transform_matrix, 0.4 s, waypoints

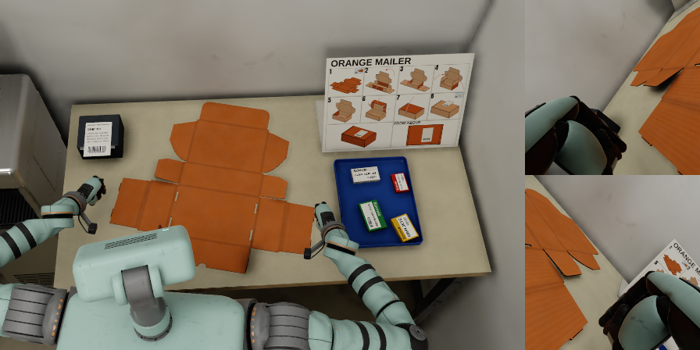R 449 -335 65, 34 7 -94, 92 20 34, 0, tips 17 37 68, 14 40 105, 5 37 63. L 478 266 68, 33 -11 -94, -90 29 -34, 0, tips 17 -37 67, 15 -39 104, 5 -37 63. Base. Camera -238 -185 1572, 47 1 -88, 6 -100 3
right matrix: -0.213 0.917 0.337 0.449 0.977 0.200 0.073 -0.335 0.000 0.345 -0.939 0.065; gripper: 0.000; thumb: 0.017 0.037 0.068; index: 0.014 0.040 0.105; middle: 0.005 0.037 0.063
left matrix: -0.305 -0.895 0.325 0.478 -0.952 0.286 -0.105 0.266 0.001 -0.342 -0.940 0.068; gripper: 0.000; thumb: 0.017 -0.037 0.067; index: 0.015 -0.039 0.104; middle: 0.005 -0.037 0.063
base: 0.000 0.000 0.000

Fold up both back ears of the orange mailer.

right matrix: -0.170 0.925 0.339 0.455 0.985 0.160 0.059 -0.331 0.000 0.344 -0.939 0.107; thumb: 0.018 0.037 0.069
left matrix: -0.342 -0.883 0.321 0.504 -0.940 0.321 -0.118 0.245 0.001 -0.342 -0.940 0.110; thumb: 0.018 -0.037 0.068; index: 0.015 -0.040 0.104; middle: 0.005 -0.037 0.062
